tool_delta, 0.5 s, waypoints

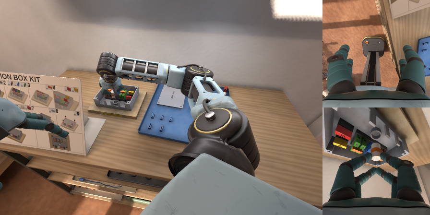R -241 430 555, -27 83 49, -88 -1 -48, 14, tips 19 -15 129, 19 15 130, -19 4 126, -19 -5 126. L -278 278 145, 0 100 0, 51 0 86, 112, tips 19 66 131, 19 -66 131, -19 -66 131, -19 66 131. Base. Head -59 45. Camera 543, 0 71 70, 100 0 0

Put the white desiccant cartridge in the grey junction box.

R521500527497499501486t500528484i500457466m500469475r500531475 L500500500 B500500500
